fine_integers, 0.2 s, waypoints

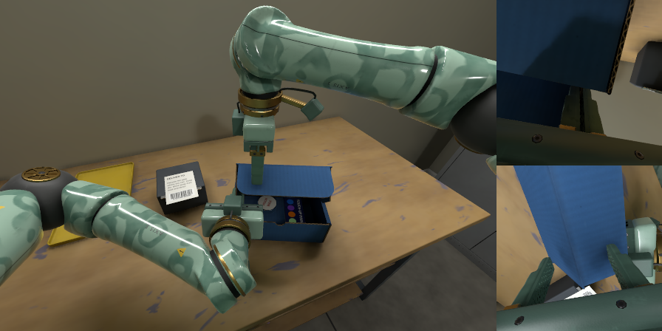R 524 -18 190, 1 0 -100, -100 5 -1, 70. L 527 25 98, 96 -4 -29, 4 100 0, 2. Base. Head 0 40. Camera 209 0 454, 76 0 -64, 0 -100 0
52445,-1837,18968,-21569,22719,-146,7046,52735,2455,9825,387,18602,-303,218,0,0,0,5,6998

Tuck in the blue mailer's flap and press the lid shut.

53511,-1945,16890,-21602,22756,-109,7045,52874,2460,9835,381,18753,-215,0,4,18,-4,-22,7002
